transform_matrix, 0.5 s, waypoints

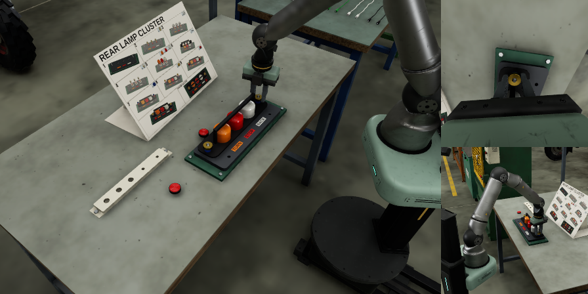R 501 -126 57, 0 0 -100, -95 32 0, 26. Base. Camera 566 834 810, 5 -69 -73, -100 -7 1
matrix: -0.318 -0.948 0.005 0.501 -0.948 0.318 0.000 -0.126 -0.001 -0.005 -1.000 0.057; gripper: 0.026
base: 0.000 0.000 0.000

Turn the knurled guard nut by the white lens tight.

matrix: -0.751 -0.661 -0.001 0.500 -0.661 0.751 -0.003 -0.126 0.002 -0.001 -1.000 0.058; gripper: 0.000
